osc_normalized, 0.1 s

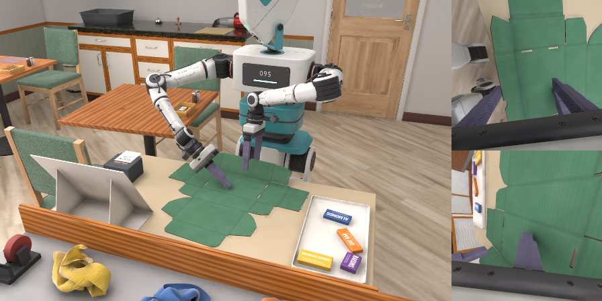R 425 -44 16, 5 76 -65, -2 -65 -76, 0. L 324 15 80, 19 0 -98, 98 -1 19, 116. Base. Camera 1638 511 845, -81 -38 -45, -42 91 -1

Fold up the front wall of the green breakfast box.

[0.000, 0.000, 0.000, 0.000, 0.000, 0.000, 1.00, 0.054, 0.000, -0.002, 0.001, 0.064, 0.003, -0.80, 0.000, 0.000, 0.000]
